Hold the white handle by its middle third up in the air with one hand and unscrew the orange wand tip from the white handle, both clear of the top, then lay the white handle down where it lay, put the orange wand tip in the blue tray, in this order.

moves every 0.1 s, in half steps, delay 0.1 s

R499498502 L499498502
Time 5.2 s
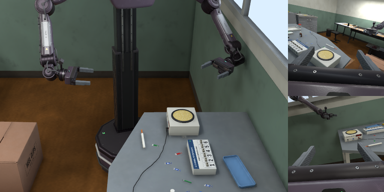C532 R435713643600507500499509400110e371634692 L591707649420507440440491580110e600641738

B503501495
B511505483
B522509466
B531512451
B538514441
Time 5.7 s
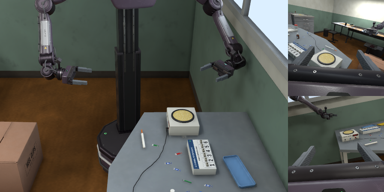C532 R431713642599507493492508401110e372635694 L587706636416507446446492584110e602641727

B543516435
B543516434
B540515438
B534512446
B526509458
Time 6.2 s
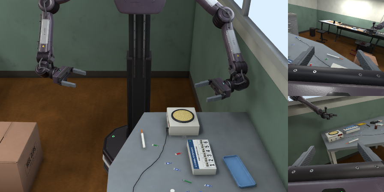C532 R420714636595507469468509406110e374634702 L570707592405507468468491594110e606641679

B516506474
hold
hold
hold
hold
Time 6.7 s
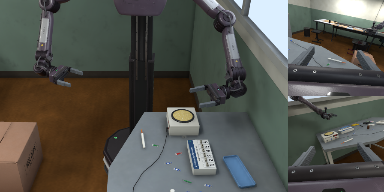C532 R416713636593507463462508408110e375634705 L563706583404507475474491596110e605641663

hold
hold
hold
hold
hold
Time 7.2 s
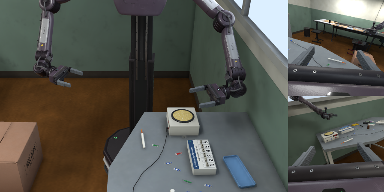C532 R416714636593507463462509408110e375634705 L563707582404507475474491596110e604641662

R520494490506504506500 L489476513493494496500
R542492476513506511495 L479456518488488492485
R555492470518508515500 L477440524485486489500
R560492466521512518500 L471430528482484485500
R566490461525514519500 L467422529479482482500
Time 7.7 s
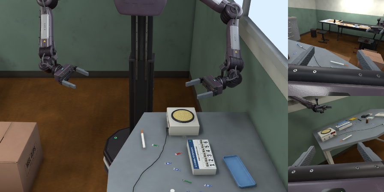C532 R426712630589519459456515411110e373629704 L558697586407511465465502594105e615634673

R570488460525514519500 L462418531479480482482
R571488459525516521492 L459416533479480482470
R570488456525518521500 L459416533479482480500
R570488456525518521495 L461416533480482478483
R569488458523518520500 L464420532482484479500
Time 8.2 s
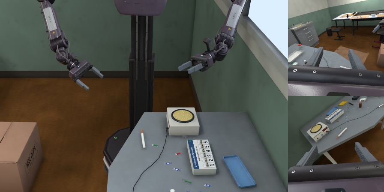C532 R446709618577545454440525424092e371623702 L548674594419520445452528583058e627613688

R569488458523520520495 L466428531486486480484
R569488458523522520500 L471434528487486483500
R567486457520522522496 L477444524488488485484
R569486458520522522500 L481454519490492486500
R569486458521522520495 L485468512492494491500
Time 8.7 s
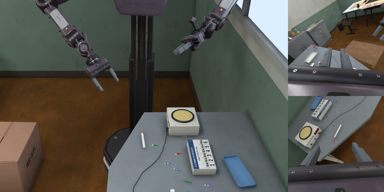C532 R465706606556568453422526444083e375630691 L540656601431525432448547571020e628593693

R569486458519524519500 L493486508497498497500
R569486458518524521496
R567486459518524521500 L501500503
R566484461516526520495
R565484463514526522500
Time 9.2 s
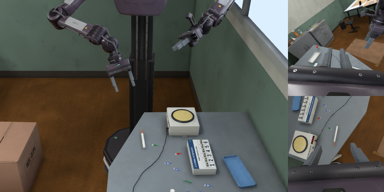C532 R485703594531585457407518467069e395642667 L539654602433526431448550569020e628589693

R558484467513522519496
R550486471511520516500
R542488476508518515495
R536490481506514513500
R523492489504510508500
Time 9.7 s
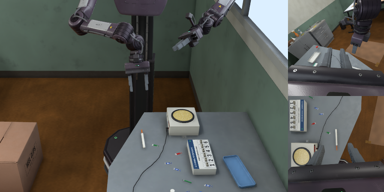C532 R500699585509592462401504488060e425641648 L539654602433526431448550569020e628589693

R509494499
hold
R497498503500500500500
hold
hold
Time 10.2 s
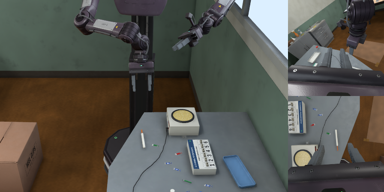C532 R502699583505593463400502491060e432640645 L539654602433526431448550569020e628589693

hold
hold
R498498506 L496496505
hold
R496498505
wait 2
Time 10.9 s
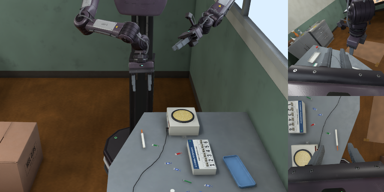C532 R502699584505593463400502491060e432640645 L539653603433526431448550569020e628589694

hold
R499504504 L499504504
R499514502e504516499 L499514504e500522500
R497526501e505530497 L497526503e500536500
R497536503e503538497 L497536501e500544500
R499542502e503540499 L499544502e501550498
